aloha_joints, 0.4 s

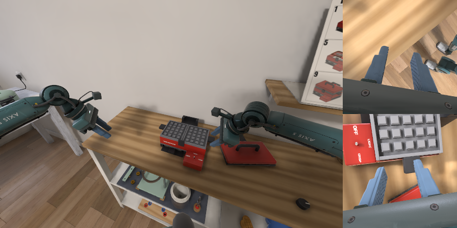R joints 75 50 -80 108 -106 63 -24, 511 -145 120, 34 34 -88, 94 -20 29, 42. L joints 62 68 -58 99 -80 75 -41, 484 296 157, 19 -45 -87, -92 -39 0, 36. Torso joints 438. Base. Head 4 36. Camera 117 6 523, 81 6 -58, 7 -100 0
[1.089, 1.189, -1.014, 1.728, -1.396, 1.303, -0.713, 0.32, 1.301, 0.876, -1.394, 1.878, -1.855, 1.099, -0.414, 0.39, 0.438, 0.000, 0.000, 0.000, 0.073, 0.621]

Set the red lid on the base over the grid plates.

[1.090, 1.189, -1.015, 1.728, -1.397, 1.304, -0.713, 0.32, 1.298, 1.120, -1.399, 1.938, -1.919, 1.112, -0.676, 0.39, 0.438, 0.000, 0.000, 0.000, 0.073, 0.624]
